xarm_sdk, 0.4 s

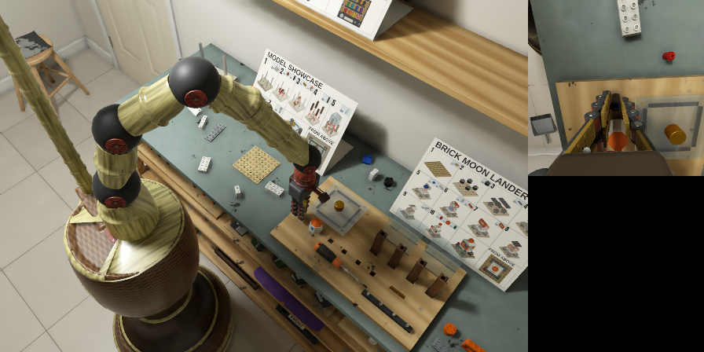R 494 -259 64, 0 0 -100, 99 16 0, 16. Base. Camera -52 -788 1298, 35 47 -81, 79 -61 -1
arm.set_servo_cartesian([494.1, -259.5, 63.6, 179.9, 0.2, 98.9])
arm.set_gripper_position(105)
base.move(0.0, 0.0, 0.0)

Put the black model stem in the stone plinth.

arm.set_servo_cartesian([500.2, -241.5, 101.2, 180.0, 0.2, 98.9])
arm.set_gripper_position(50)
